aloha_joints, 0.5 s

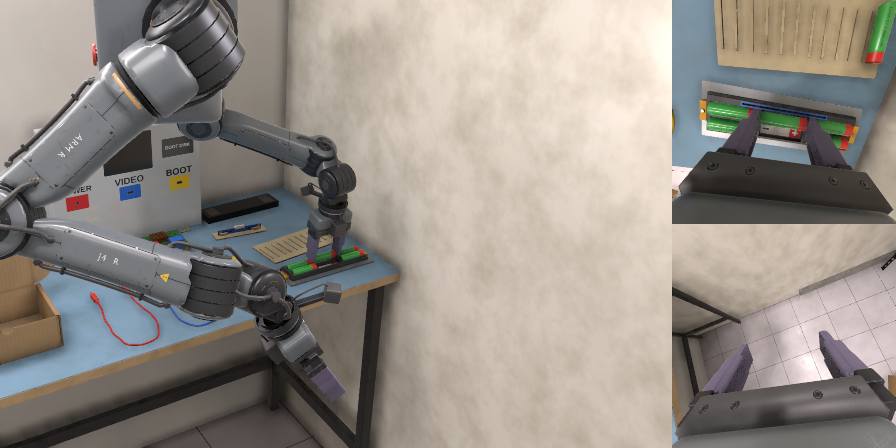R joints -55 6 24 132 -40 -37 -156, 218 -316 203, 53 11 -84, 16 -99 -3, 94. L joints 5 23 -13 73 -51 -71 -9, 381 341 38, -6 17 -98, 94 35 0, 64. Torso joints 657. Base. Camera -37 -1276 969, 24 86 -45, 97 -24 6
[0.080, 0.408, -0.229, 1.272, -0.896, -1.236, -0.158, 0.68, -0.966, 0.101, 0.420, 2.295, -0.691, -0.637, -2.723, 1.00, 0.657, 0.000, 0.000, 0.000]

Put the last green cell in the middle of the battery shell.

[0.078, 0.408, -0.225, 1.278, -0.903, -1.239, -0.158, 0.84, -0.966, 0.101, 0.420, 2.295, -0.691, -0.637, -2.723, 1.00, 0.657, 0.000, 0.000, 0.000]
